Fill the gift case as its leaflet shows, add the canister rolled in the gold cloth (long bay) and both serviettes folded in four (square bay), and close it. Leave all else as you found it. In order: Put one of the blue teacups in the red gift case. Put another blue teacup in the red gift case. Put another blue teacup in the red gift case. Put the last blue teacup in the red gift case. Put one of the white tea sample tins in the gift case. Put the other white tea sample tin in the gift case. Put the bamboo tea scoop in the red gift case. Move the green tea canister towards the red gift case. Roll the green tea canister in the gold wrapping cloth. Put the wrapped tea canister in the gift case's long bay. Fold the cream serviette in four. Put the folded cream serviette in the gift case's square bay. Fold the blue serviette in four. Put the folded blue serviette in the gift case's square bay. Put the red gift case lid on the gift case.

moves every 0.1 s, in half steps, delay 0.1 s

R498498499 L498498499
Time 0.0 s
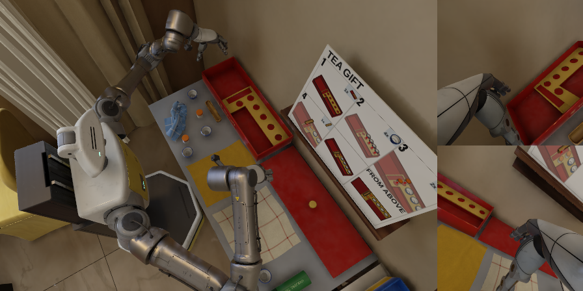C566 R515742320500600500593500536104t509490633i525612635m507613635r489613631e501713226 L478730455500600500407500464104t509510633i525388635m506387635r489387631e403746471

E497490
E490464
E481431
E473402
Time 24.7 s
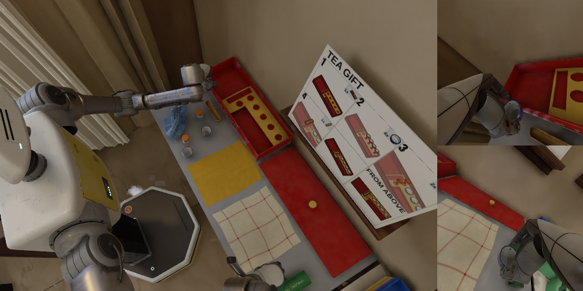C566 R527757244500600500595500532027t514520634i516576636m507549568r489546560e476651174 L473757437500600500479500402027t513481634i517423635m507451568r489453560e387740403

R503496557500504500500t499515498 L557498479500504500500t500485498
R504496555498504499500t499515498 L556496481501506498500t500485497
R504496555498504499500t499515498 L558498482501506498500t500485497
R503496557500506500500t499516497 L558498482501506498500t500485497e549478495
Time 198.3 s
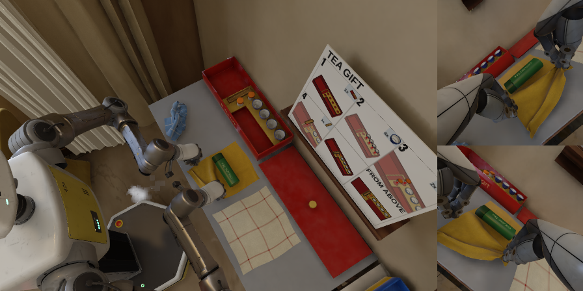C566 R479772314499600499582501558000t518546636i523558637m506555637r489552631e489725216 L458772349499600499408499460000t517456635i524447635m506449634r489446631e372743397

R523478513499500502500t503527489 L523476513499500502500e527480513
R523478513499500502500t503527489 L522478514501500503500
R524480514t503527489 L523480515500500504500
R525484516498500503500t503527489 L526484515498500503500
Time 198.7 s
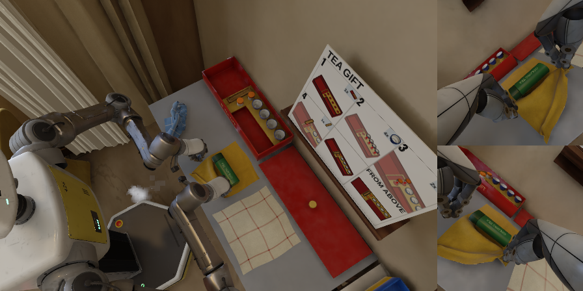C566 R485767317497600498582504558000t518546636i523558637m506555637r489552631e492721218 L463768352497600499408496460000t517457636i524447635m506445635r489445631e377739399

R525490516497500505500t503527489 L529488514498500503500
R528494516496500503500t503527489 L528492516498500503500
R530496517496500503500t503527489 L530496517498500503500
R528498516498500503500t503527489 L529498518498500503500t501497498i501497500
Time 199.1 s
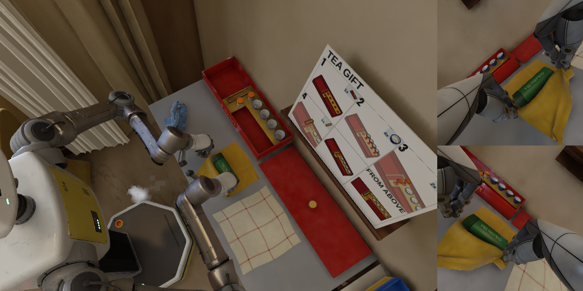C566 R491765320494600496582507557000t518546636i523558637m506555637r489552631e494718221 L470766355493600497409493460000t517457636i524447635m506445635r489445631e382736400

R528500516498500503500t503527489e508484514 L529500518498500503500
R528500516498500503500t503527489 L528500516498500503500
R528500516498500503500t503527489 L526500515498500503500t501495499i500499500m500501500
R523500513498500503500t503527489 L523500513498500503500t501494499
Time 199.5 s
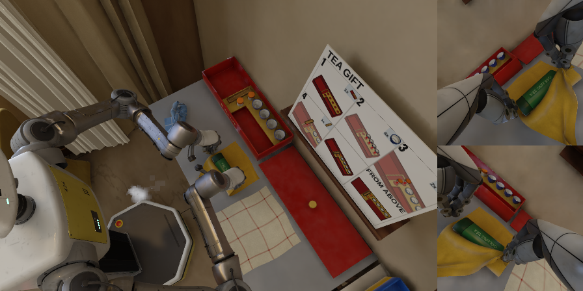C566 R497766324491599493581511557000t518546636i523558637m506555637r489552631e496715224 L476766359490599496409489461000t517458635i525447635m506445635r489445631e386734400

R513498510t503527489 L516498509
R505498503t503527489 L505498503t501496499i501497501
Rt503527489 L500498500500500500500t501497499
Rt503527489 Li501497500
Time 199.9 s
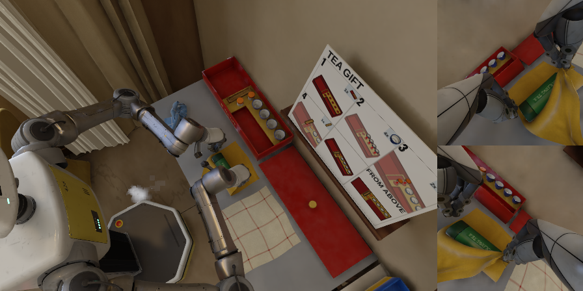C566 R501766326489599492581514557000t518546636i523558637m506555637r489552631e496714226 L480766361488599495409487461000t517457635i525447635m506446635r489445631e389733400

Rt503527490 L498498499
Rt503527490 Li500499500
Rt503527489
Rt503526489
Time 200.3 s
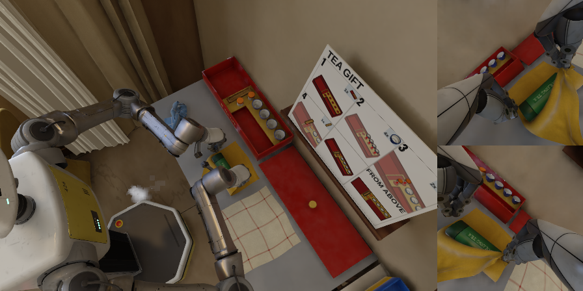C566 R501766326489599492581513557000t518546636i523558637m506555637r489552631e496714226 L480766361487599495409486461000t517457635i525447635m506446635r489445631e389732400

Rt503526489 Li501497500
Rt503526489 Li501497500
Rt503527490 Li501497500
Rt503527490
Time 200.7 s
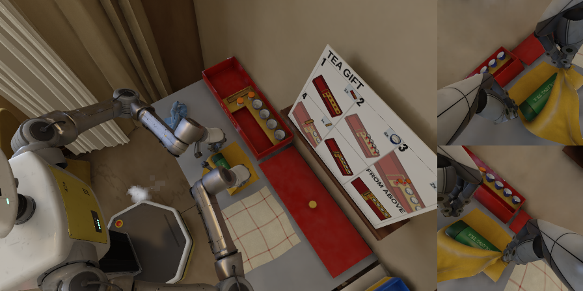C566 R501766326489599492581513557000t518546636i523558637m506555637r489552631e496714226 L480766361488599495409486461000t517457635i525447635m506446635r489445631e389732400

Rt503527490
Rt503526489
Rt503526489 Lt501497499
Rt503526489
Rt503527490
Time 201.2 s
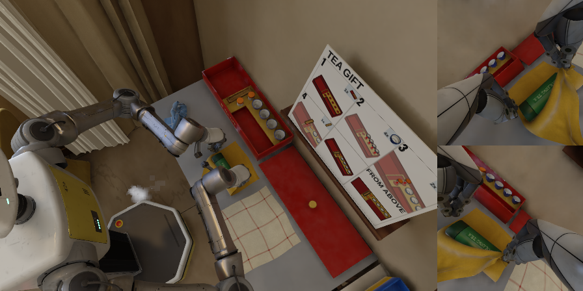C566 R501766326489599492581513557000t518546636i523558637m506555637r489552631e496714226 L480766361488599495409486461000t517458635i525447635m506446635r489445631e389732400

Rt503527490
Rt503527490
Rt503526489 Li501494502
Rt503526489 L492498493501498498500t500501499i501493501m500496500r500496501
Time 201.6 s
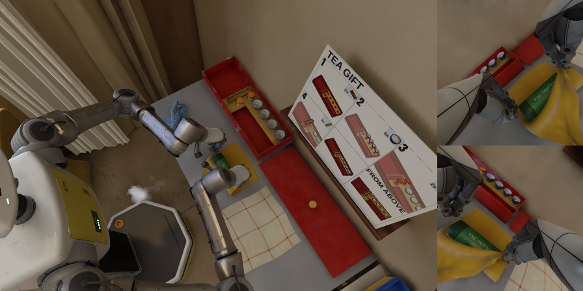C566 R501766326489599492581513557000t518546636i523558637m506555637r489552631e496714226 L480766361488599495409486461000t517457635i525446636m506446635r489445631e389732400

Rt503526489 L487496486t498510499i501487501m500488500r500488501
Rt503527490 L480496475502496497500t497517500i500487499m500485500r500484500
Rt503527490 L475498467503492495500t497516500i500483499m500487500r500489499e497512489
Rt503527490 L472498464504492493500t499509500m500490500r500491499
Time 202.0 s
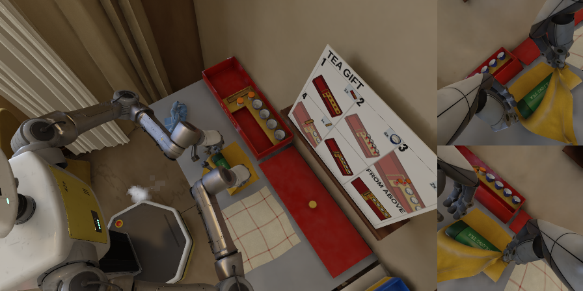C566 R501766326489599492581513557000t518546636i523558637m506555637r489552631e496714226 L477766357490599495410489458019t515469634i526434636m506433635r489432632e388734399

Rt503526489 L472496464503492495500
Rt503526489 L473500462503492495500i499499499
Rt503526489 L476502461503492495500
Rt503527490 L480508461503492495500t500499500
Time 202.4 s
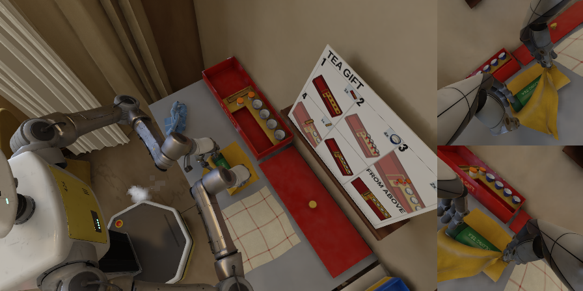C566 R501766326489599492581513557000t518546636i523558637m506555637r489552631e496714226 L472766350495600497412494452033t514474634i525425635m506426635r489425631e387738395

Rt503527490 L484512459502492497500
Rt503527490 L488516459504492497500
Rt503526489 L490518460505492496500
Rt503526489 L492524466502492497500
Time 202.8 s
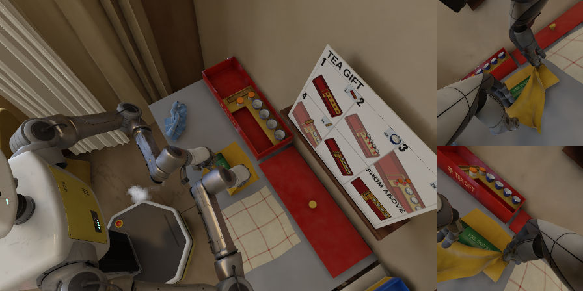C566 R501766326489599492581513557000t518546636i523558637m506555637r489552631e496714226 L469769340499600500416499446032t515474634i525425635m506426635r489425631e388745387

Rt503526489 L494532474501494498500e502516480
Rt503527490 L495538484e497510489
Rt503527490 L497538494e489508496
Rt503527490 L497532498e488508498
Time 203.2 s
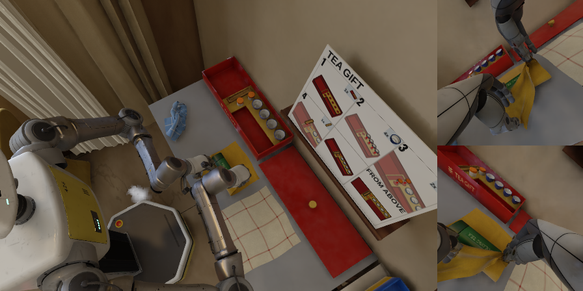C566 R501766326489599493581513557000t518546636i523558637m506555637r489552631e496714226 L468776337500600500417500444032t515474634i525425635m506426635r489425631e388747384

R497498501t503526489 L498526499e491506500
Rt503526489 L498514499
Rt503526489
Rt503527490
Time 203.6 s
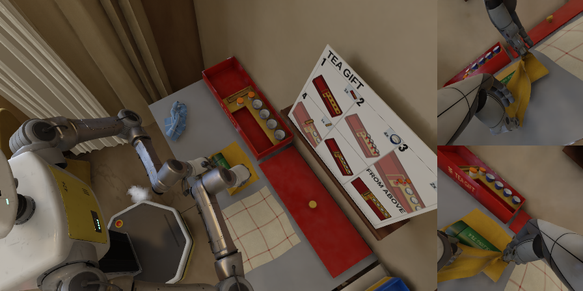C566 R501766326489599492581513557000t518546636i523558637m506555637r489552631e496714226 L468781336500600500417500444032t515474634i525425635m506426635r489425631e386749384

Rt503527490 L497498501
Rt503527490
Rt503526489
Rt503526489
Rt503526489
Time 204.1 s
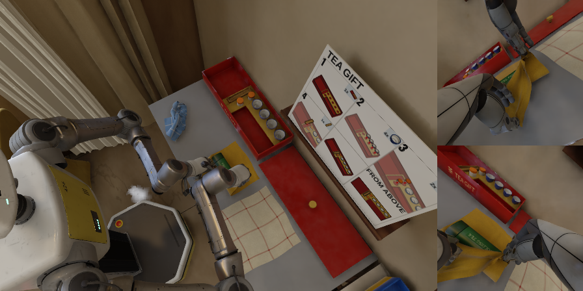C566 R501766326489599492581513557000t518546636i523558637m506555637r489552631e496714226 L468781336500600500417500444032t515474634i525425635m506426635r489425631e386749384

Rt503527490
Rt503527490 L498500499
Rt503527490 L498502499
Rt503526489 L498504499
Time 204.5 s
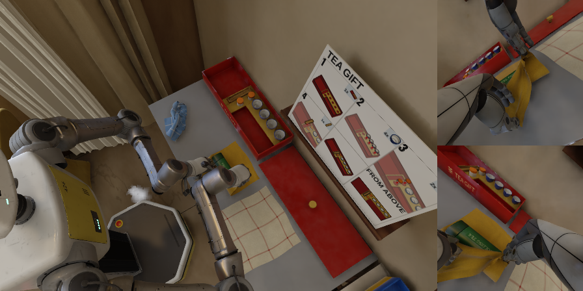C566 R501766326489599492581513557000t518546636i523558637m506555637r489552631e496714226 L468781336500600500417500444032t515474634i525425635m506426635r489425631e386749384

Rt503526489 L500506500
Rt503526489 L501506498
Rt503527490 L499508497
Rt503527490 L499508497
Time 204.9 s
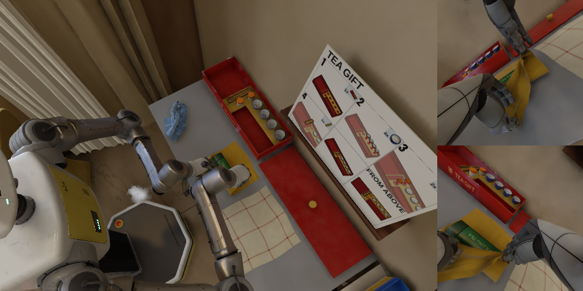C566 R501766326489599492581513557000t518546636i523558637m506555637r489552631e496714226 L469782336500600500417500444032t515474634i525425635m506426635r489425631e386749383

Rt503527490 L498504499
Rt503526489 L498502499
Rt503526489
Rt503526489
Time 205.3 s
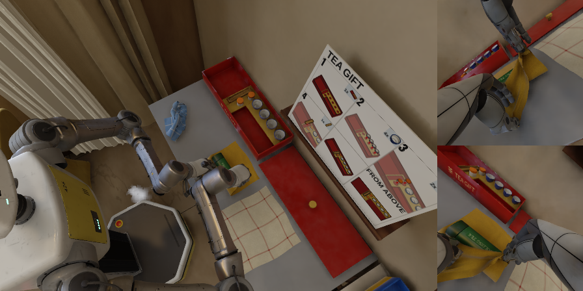C566 R501766326489599492581513557000t518546636i523558637m506555637r489552631e496714226 L469784336500600500417500444032t515474634i525425635m506426635r489425631e385749383

Rt503526490
Rt503527490
Rt503527490
Rt503527489
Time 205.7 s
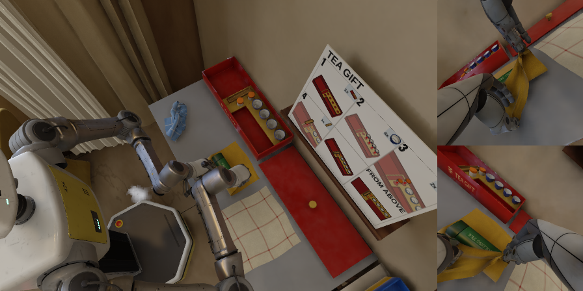C566 R501766326489599492581513557000t518546636i523558637m506555637r489552631e496714226 L469784336500600500417500444032t515474634i525425635m506426635r489425631e385749383

Rt503526489 L498500499
Rt503526489 L498502499
Rt503526490i499482493
Rt503527490 L497500501
Rt503526490
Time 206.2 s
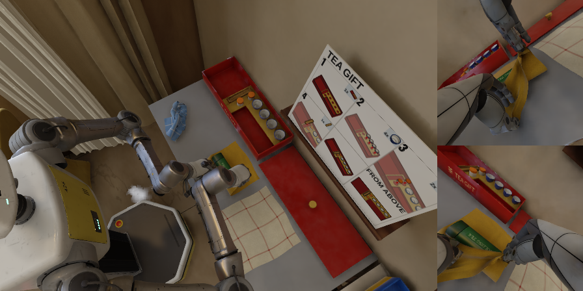C566 R501766326489599492581513557000t518546636i524558637m506555637r489552631e496714226 L469784336500600500417500444032t515474634i525425635m506426635r489425631e385750383

Rt503526490 L497500501
Rt503526490i495485494 L498502499
Rt503526490
Rt503526490
Rt503527490
Rt503527490
Rt503527490
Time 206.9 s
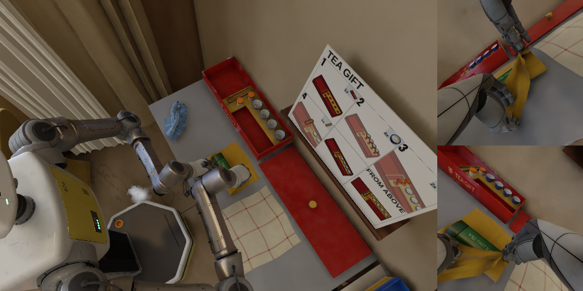C566 R501766326489599492581513557000t518546636i526555636m506555637r489552631e496714226 L469785336500600500417500444032t515473634i525425635m506426635r489425631e385750383

Rt503526490i495485494 Li500501501
Rt503526490 Lm500499500
Rt503526490
Rt503526490
Rt503526490 L497504501500500500500t500498500i500503500m500501500r500501500
Rt503526490 Lt501495500i500507500m500505500r500504500
Rt503526490 L497502498
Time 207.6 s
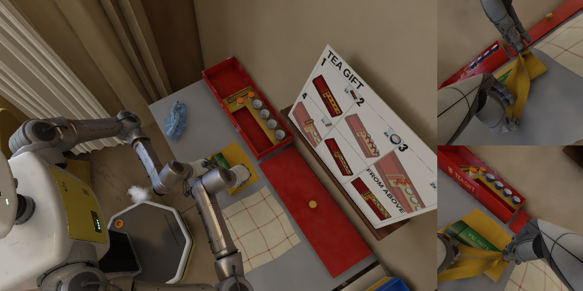C566 R501766326489599492581513557000t518547636i525555636m506555637r489552631e496714226 L469784336501600500417501444030t515473634i525427636m506425635r489426631e385750383

Rt503526490 L497502498t501496500i500507499m500505500r500504500
Rt503526490 Lt501496500i500507499m500505500r500504500
Rt503526490 Li500506500m500505500r500504500
Rt503526490 Lt501496500i500505500m500505500r500504500
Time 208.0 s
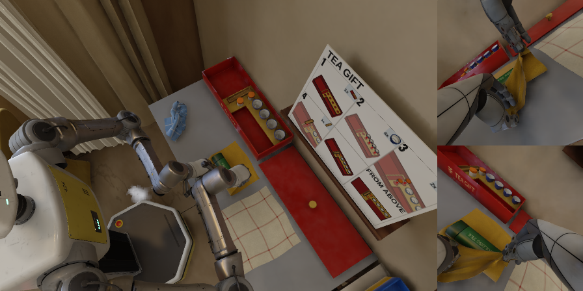C566 R501766326489599492581513557000t518547636i525555636m506555637r489552631e496714226 L469785336500600500417500444019t515468634i525435635m506431635r489431631e385750383

Rt503526490 Lt501496500i500505500m500505500r500504500
Rt503526490 Lt501496500i500506500m500505500r500504500
Rt503526490 Lt501496500i500505500m500505500r500504500
Rt503526490 Lt501496500i500506499m500505500r500504500
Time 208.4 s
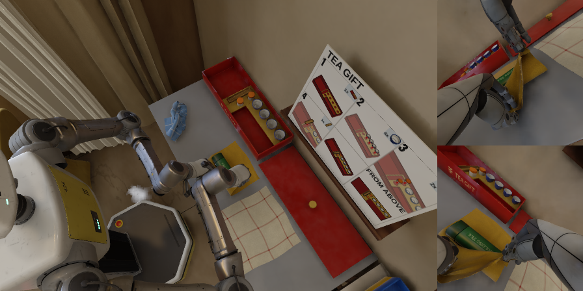C566 R501766326489599492581513557000t518547636i525555636m506555637r489552631e496714226 L469784336500600500417500444008t516464634i525441636m506438635r489436631e385750383

Rt503526490 Lt501496500i500506499m500505500r500504500
Rt503526490 Lt501496500i500505499m500505500r500504500
Rt503526490 Lt501495500m500505500r500504500
Rt503526490 Lt501495500m500505500r500504500
